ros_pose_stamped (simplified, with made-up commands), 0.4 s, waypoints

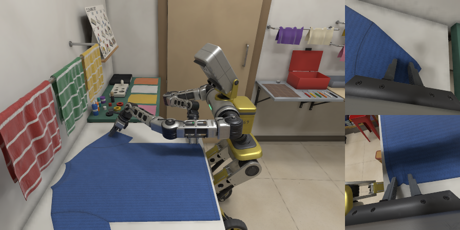R 209 95 797, 1 62 -78, 100 -1 0, 29. L 684 -5 801, 62 -1 -79, -2 -100 0, 30. Base. Camera 398 1110 1526, -6 -88 -48, -100 5 2
right_pose: {position: {x: 0.2090, y: 0.0954, z: 0.7972}, orientation: {x: -0.672, y: -0.663, z: -0.235, w: 0.231}}
right_gripper: {position: 0.0291}
left_pose: {position: {x: 0.6841, y: -0.0054, z: 0.8007}, orientation: {x: 0.945, y: -0.011, z: 0.327, w: 0.004}}
left_gripper: {position: 0.0300}
base: {forward: 0.0000, left: 0.0000, turn_left: 0.000}

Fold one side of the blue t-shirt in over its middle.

right_pose: {position: {x: 0.2153, y: 0.0957, z: 0.7943}, orientation: {x: -0.674, y: -0.662, z: -0.235, w: 0.228}}
right_gripper: {position: 0.0191}
left_pose: {position: {x: 0.6856, y: 0.0007, z: 0.7986}, orientation: {x: 0.947, y: -0.011, z: 0.320, w: 0.005}}
left_gripper: {position: 0.0200}
